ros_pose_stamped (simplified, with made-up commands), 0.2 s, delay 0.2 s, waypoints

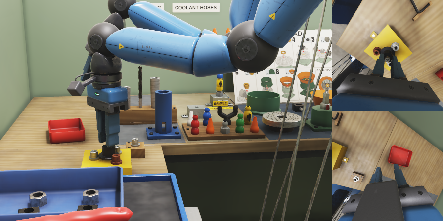R 531 -325 186, 40 -9 -91, 47 -83 29, 36. L 506 -84 101, 0 0 -100, 48 -88 0, 22. Base. Camera 576 906 438, -19 -94 -27, -98 20 0
right_pose: {position: {x: 0.5309, y: -0.3249, z: 0.1858}, orientation: {x: 0.940, y: 0.271, z: 0.181, w: 0.102}}
right_gripper: {position: 0.0361}
left_pose: {position: {x: 0.5058, y: -0.0840, z: 0.1006}, orientation: {x: 0.969, y: 0.246, z: -0.001, w: 0.000}}
left_gripper: {position: 0.0217}
base: {forward: 0.0000, left: 0.0000, turn_left: 0.000}

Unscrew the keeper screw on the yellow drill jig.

right_pose: {position: {x: 0.5301, y: -0.3241, z: 0.1865}, orientation: {x: 0.939, y: 0.274, z: 0.181, w: 0.103}}
left_pose: {position: {x: 0.5058, y: -0.0844, z: 0.1001}, orientation: {x: 0.985, y: -0.172, z: -0.001, w: 0.000}}
left_gripper: {position: 0.0000}
base: {forward: -0.0004, left: 0.0000, turn_left: 0.000}
